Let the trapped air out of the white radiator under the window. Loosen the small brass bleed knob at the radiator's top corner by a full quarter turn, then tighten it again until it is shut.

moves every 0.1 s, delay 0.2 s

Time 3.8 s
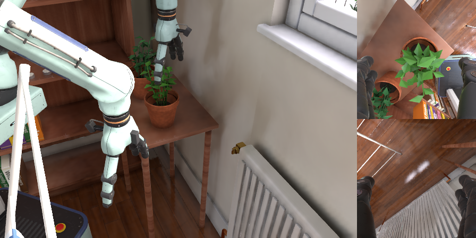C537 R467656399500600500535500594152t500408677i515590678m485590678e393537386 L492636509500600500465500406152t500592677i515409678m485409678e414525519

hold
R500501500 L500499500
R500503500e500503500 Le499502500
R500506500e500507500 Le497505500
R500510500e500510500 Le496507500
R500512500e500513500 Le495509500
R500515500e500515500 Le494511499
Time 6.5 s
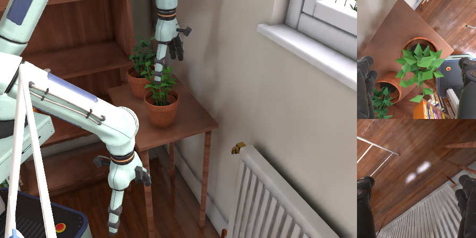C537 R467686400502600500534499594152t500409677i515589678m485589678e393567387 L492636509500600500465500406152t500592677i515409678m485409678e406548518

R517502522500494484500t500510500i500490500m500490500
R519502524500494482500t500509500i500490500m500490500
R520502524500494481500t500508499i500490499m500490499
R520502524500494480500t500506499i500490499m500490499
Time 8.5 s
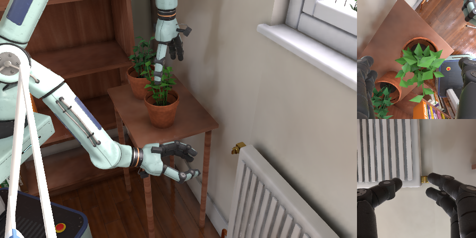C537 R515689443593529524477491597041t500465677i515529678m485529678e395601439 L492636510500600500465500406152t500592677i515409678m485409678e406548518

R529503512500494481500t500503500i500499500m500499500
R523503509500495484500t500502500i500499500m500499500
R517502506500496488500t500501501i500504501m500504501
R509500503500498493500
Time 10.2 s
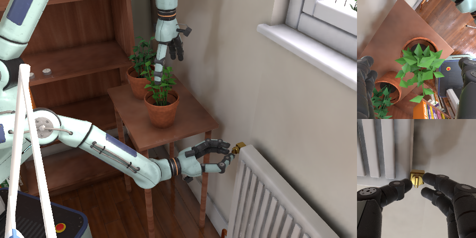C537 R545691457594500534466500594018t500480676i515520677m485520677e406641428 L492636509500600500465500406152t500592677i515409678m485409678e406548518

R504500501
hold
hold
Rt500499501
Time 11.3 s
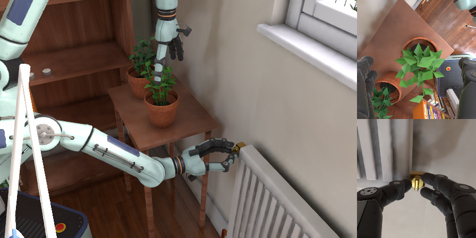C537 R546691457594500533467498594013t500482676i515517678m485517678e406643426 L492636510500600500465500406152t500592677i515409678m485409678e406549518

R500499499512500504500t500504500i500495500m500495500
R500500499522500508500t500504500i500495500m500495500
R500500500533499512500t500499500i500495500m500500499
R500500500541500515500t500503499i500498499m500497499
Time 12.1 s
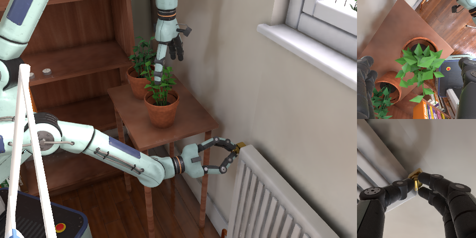C537 R546691457594500533479423560004t500486676i515512678m485513678e410640419 L492636510500600500465500406152t500592677i515409678m485409678e406548518

R500499499539500514500m500486494e503497488
R500499499531500512500
R500499499524500509500
R500499499517500506500
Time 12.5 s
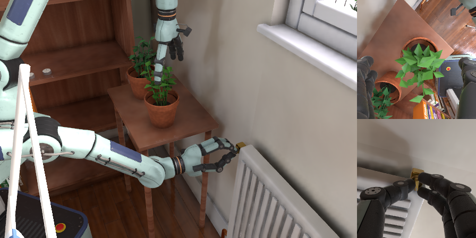C537 R546691457594500533497400507002t500487676i515512677m485513678e411640414 L492636510500600500465500406152t500592677i515409678m485409678e406548518

R500500499512500504500
R500500499508500503500
hold
hold
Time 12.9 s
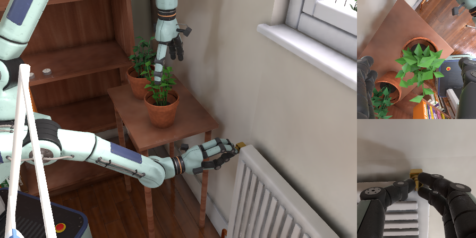C537 R546691458594500534504401488003t500487676i515511677m485514678e412640411 L492636510500600500465500406152t500592677i515409678m485409678e406548518

R500500499486500495500t500516492m500484493
R500500499471500489500
R500500499461501486500
R500500499457501484500
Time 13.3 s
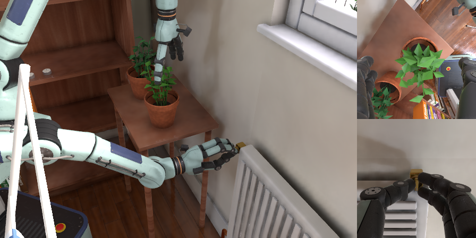C537 R546691457594500535497400507002t500487675i515512678m485513678e412640413 L492636510500600500465500406152t500592677i515409678m485409678e406548518

R500500499454501483500
R500500499453501483500
R500499499454501484500e493502519
R500499499455501484500
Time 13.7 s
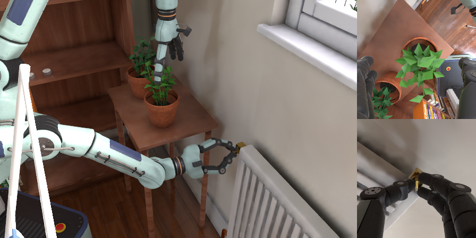C537 R546691457594500534476428565003t500487676i515512678m485512678e410641419 L492636510500600500465500406152t500592677i515409678m485409678e406548518

R500499499458501485500
R500499500463501487500
R500499500470501489500
R499499500477501492500
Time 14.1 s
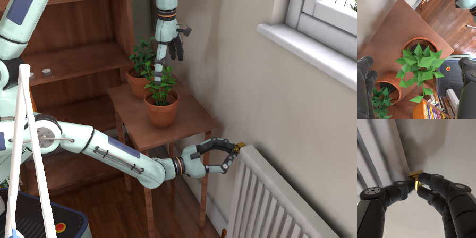C537 R546691457594500534466483593003t500487676i515512678m485512678e407643425 L492636510500600500465500406152t500592677i515409678m485409678e406548518

R500499500483501494500
R500500500488501496500
R500500499493501498500i500484493m500487495
hold
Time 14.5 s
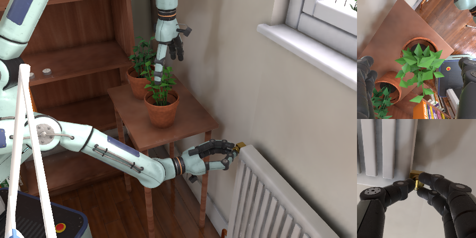C537 R546691457594499534466511593003t500487676i515513678m485512677e406644427 L492636509500600500465500406152t500592677i515409678m485409678e406548518

hold
hold
R499500499t500512494i500487494m500491496
R498500499t500504499i500495499m500497499
R497500499t500499500i500501500m500501500
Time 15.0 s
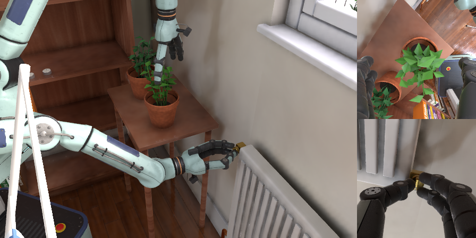C537 R546691457594499534466513593003t500487676i515514678m485512678e406644427 L492636510500600500465500406152t500592677i515409678m485409678e406548518

R495500498
R491500497t500499499i500500499
R487500495i500500499m500501500
R479500493t500497500i500503500m500504500
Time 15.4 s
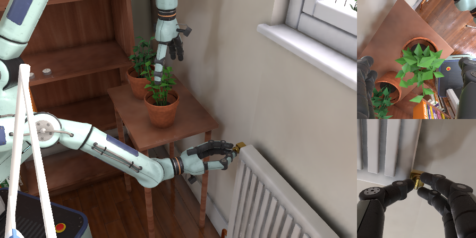C537 R544691456594500534467514593006t500485676i515515678m485513678e405641429 L492636509500600500465500406152t500592677i515409678m485409678e406548518

R470499490t500493501i500507500m500508500
R463499488t500489501i500509500m500511500
R460500486t500488501i500511500m500512500e492473515
R463500487t500488500i500511500m500512500e493479512
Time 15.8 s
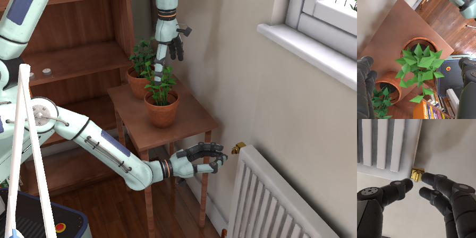C537 R533691452594500534467514593019t500478676i515521678m485520678e403630435 L492636510500600500465500406152t500592677i515409678m485409678e406548518

R469500490t500491500i500509500m500510500e493484510
R480499493t500495500e496489505
hold
R499500499
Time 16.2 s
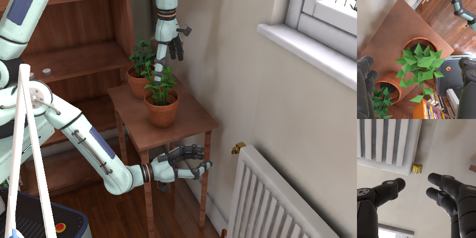C537 R520691448594500533467514593043t500466677i515532678m485532678e400622440 L492636510500600500465500406152t500592677i515409678m485409678e406548518

hold
hold
hold
hold
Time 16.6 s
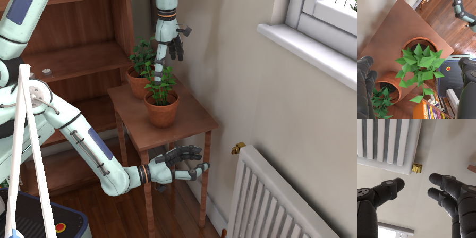C537 R519691447594500534467514593045t500466677i515533678m485533678e400622439 L492636510500600500465500406152t500592677i515409678m485409678e406548518

hold
hold
hold
hold
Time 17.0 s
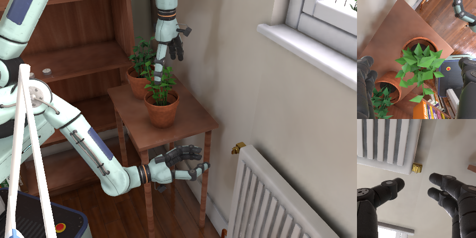C537 R519691447594500534467514593045t500466677i515533678m485533678e400622439 L492636510500600500465500406152t500592677i515409678m485409678e406548518

hold
hold
hold
hold
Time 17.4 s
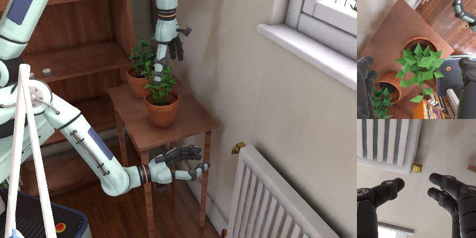C537 R519691447594500534467514593045t500466677i515533678m485533678e400622439 L492636510500600500465500406152t500592677i515409678m485409678e406548518

done
